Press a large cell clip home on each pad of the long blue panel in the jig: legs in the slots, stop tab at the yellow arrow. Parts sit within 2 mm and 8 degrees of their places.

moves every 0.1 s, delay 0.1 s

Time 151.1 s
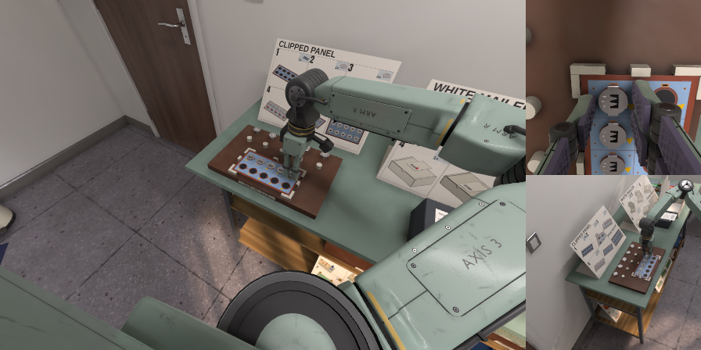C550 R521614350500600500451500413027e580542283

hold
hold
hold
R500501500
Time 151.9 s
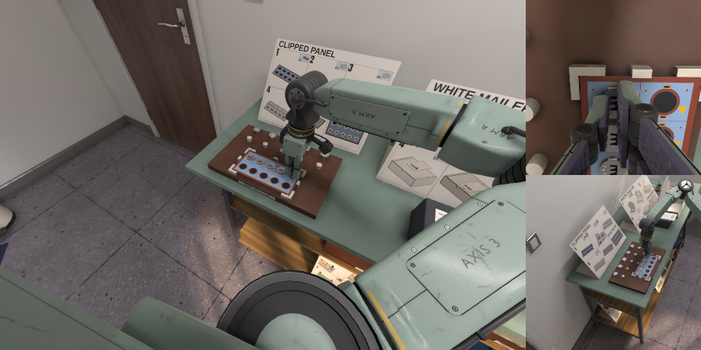C550 R521616350500600501451500413006e581543283

R500511500
hold
hold
R500500500
R502490501499499500528
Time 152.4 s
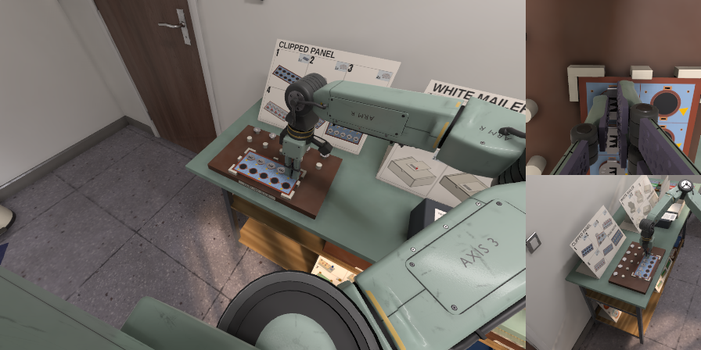C550 R521616350500600500451500413006e580543283

R510484507500495500500e501500497
R520484514500491500500e503505499
R531492524500485500500
R540498531500479500500
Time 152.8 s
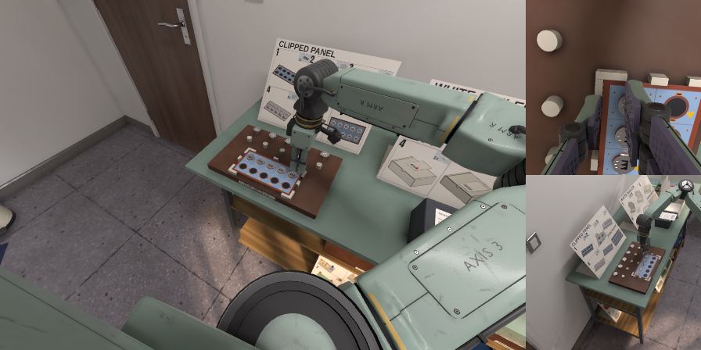C550 R529611356500600500463500407028e581545283

R545500533500477500500
R544500532500478500500
R536501527501482499500
R526503520501486499500
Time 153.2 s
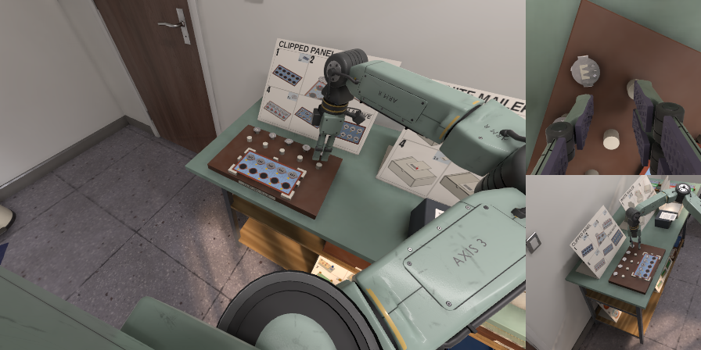C550 R547611369499600500493499400034e582551286

R513504511
R504505504500498499500
hold
R499501500
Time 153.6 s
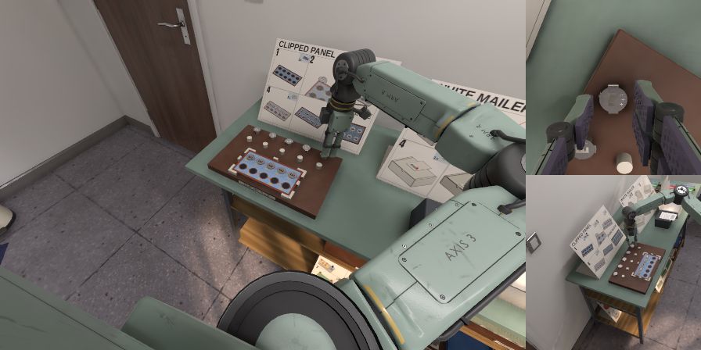C550 R550612372500600499500499400034e582552288

hold
hold
R500506500
R499511500
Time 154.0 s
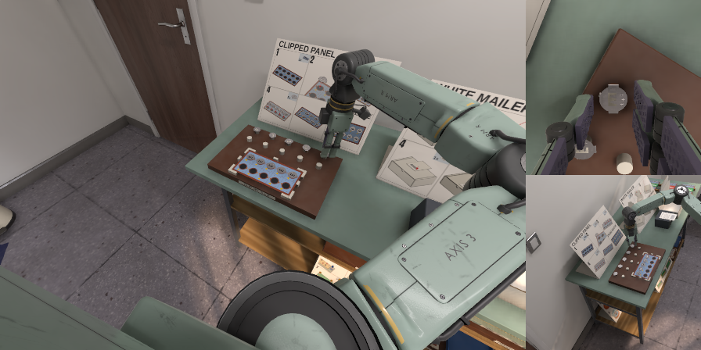C550 R550613372500600500500500400034e582553288

R499510500
R500506500
hold
R500501500501500500483
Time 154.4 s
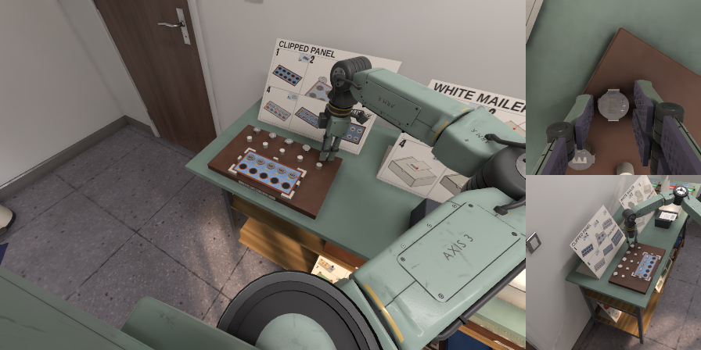C550 R550616372500600500500500400034e582554288

hold
hold
hold
hold
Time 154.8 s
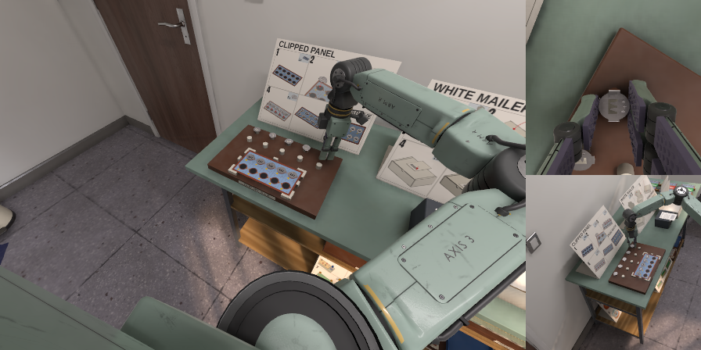C550 R550616372500600501500501400025e582554288

hold
hold
R500495500500500500490
R500490500500499500500
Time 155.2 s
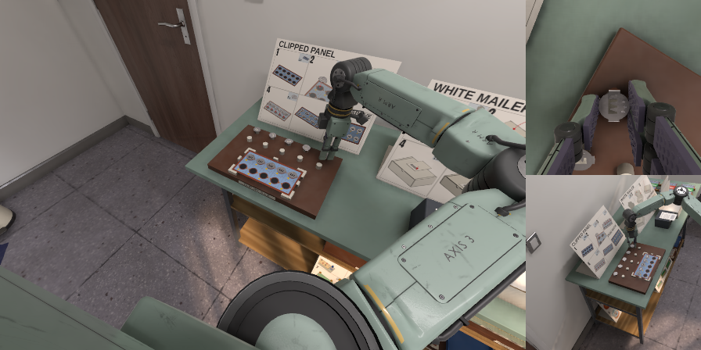C550 R550616372500600501500501400025e582554288

R497488497499493500500
R493490494499485500500
R488494489500475500500
R484498485500466500500
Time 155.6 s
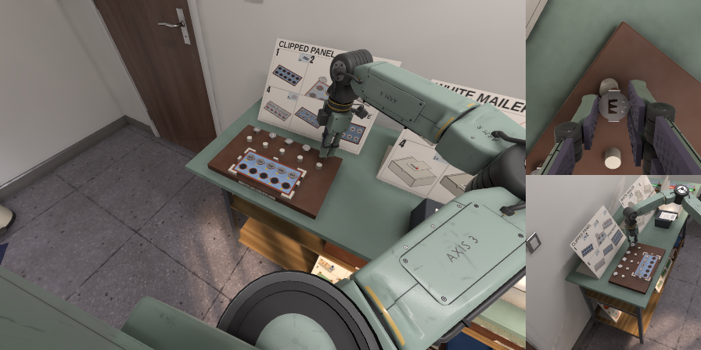C550 R547611370500600500522500402024e582552286

R481500482500459500500e506509493
R479500481499454501500
R478500480499452501500
R478500480499453500500
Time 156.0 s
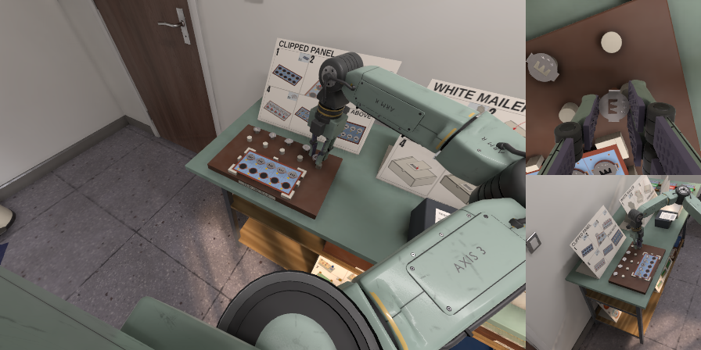C550 R538611361500600500577500437024e584555284

R479500480500453500500
R479501480499453500500
R478500480499453501500
R478500480499452501500
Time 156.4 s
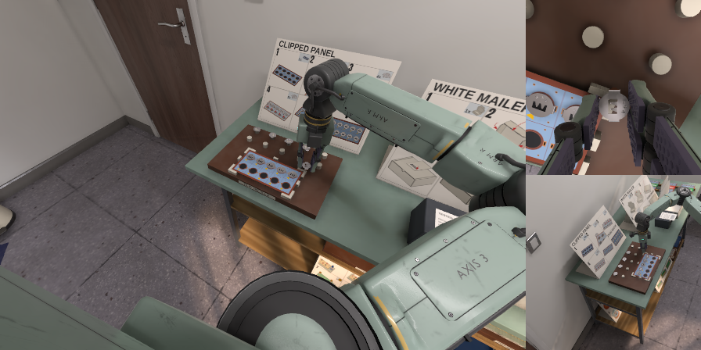C550 R529611353500600500600500502024e586558283

R478500480500451500500
R478501480500452500500e501511503
R480500482499457500500e500513506
R482501484499462500500
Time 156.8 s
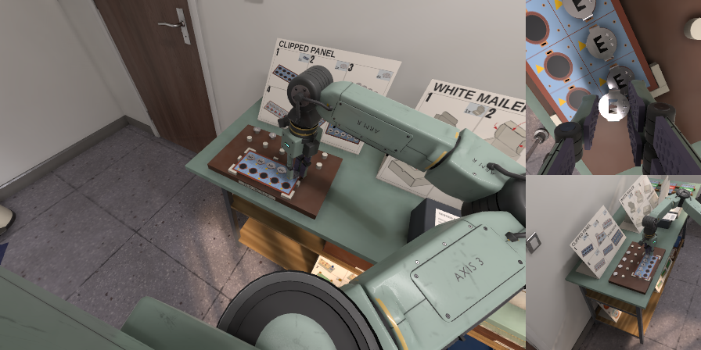C550 R519611344500600500575500566024e586563284

R487503488499471500500
R492506492499481501500
R496507496500490501500
R498506499500497500500
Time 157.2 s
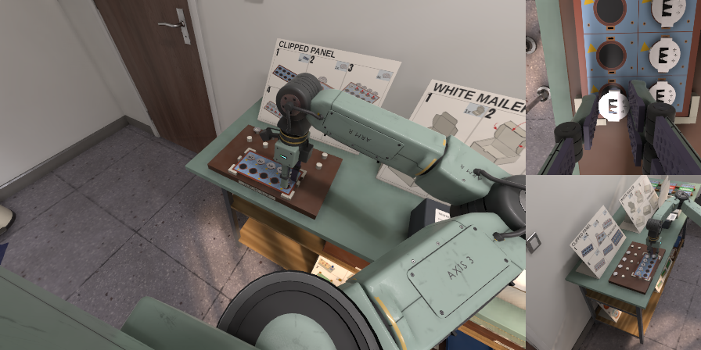C550 R515613340500600500550500587024e586566285

R499504500
hold
hold
hold
R500503500
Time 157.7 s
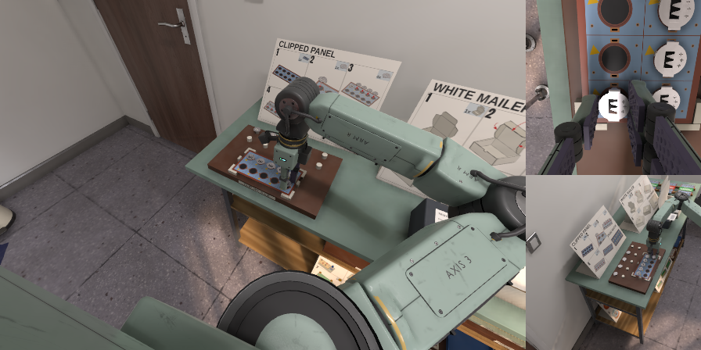C550 R515614340500600500550500587024e586566286

R500506500500499500500
R500506500
R500505500500500500510
R500503500500500500506
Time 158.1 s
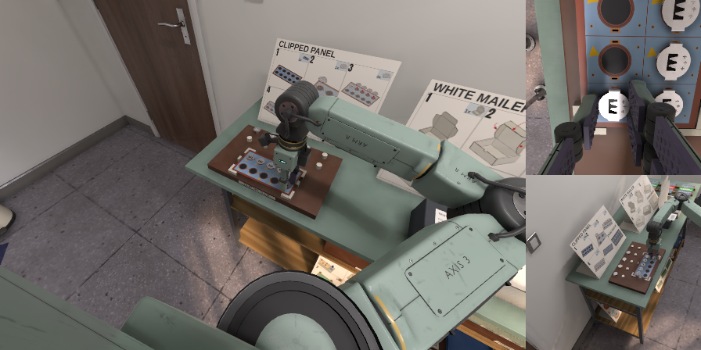C550 R515617340500600500549500587024e586568286

hold
hold
hold
R501496500
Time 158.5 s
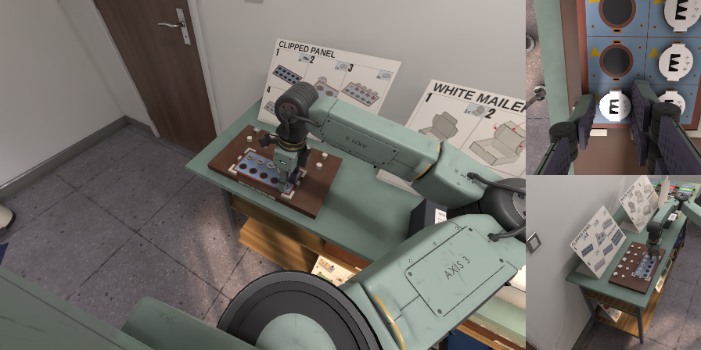C550 R515617340500600500549500587030e586568286

R501492500500500500490
R500493500500500500478
hold
hold
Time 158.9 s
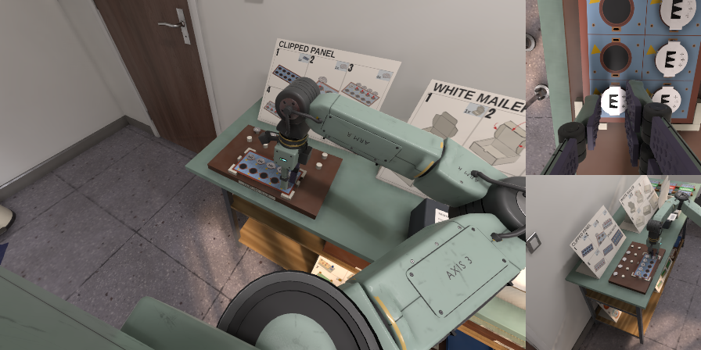C550 R515614340500600500549500587012e586566286

hold
hold
R500501500
R501504501
R501508501
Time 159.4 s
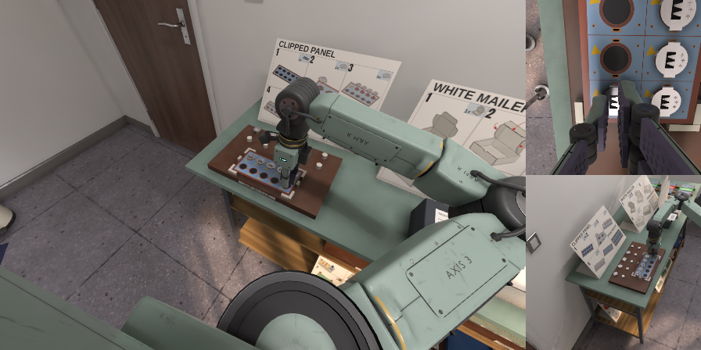C550 R515615340500600500549500587007e586567286

R501510501
R500511500
hold
R500511500
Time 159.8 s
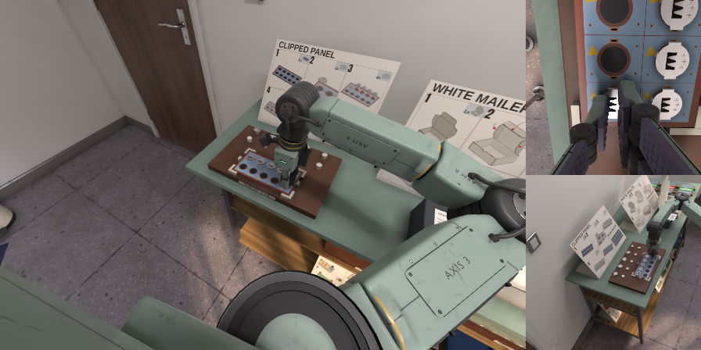C550 R516616341500600500549500587007e586568286

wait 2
R500500500
R501490501500501500526
R505484509500507500500
R510485519500515500500
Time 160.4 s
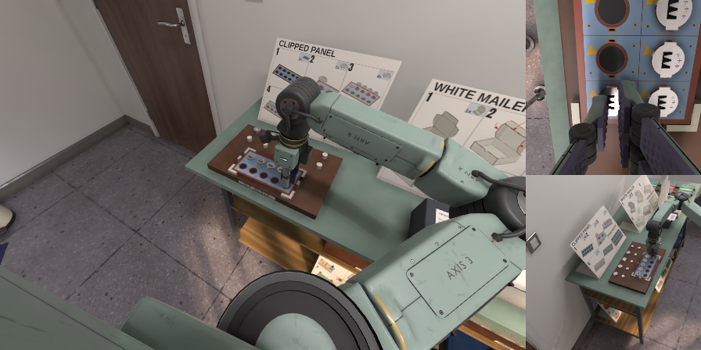C550 R516613342500600500553500585013e586565286

R516492533500524500500
R522498543500532500500
R524500546500535500500
R524500546500535500500
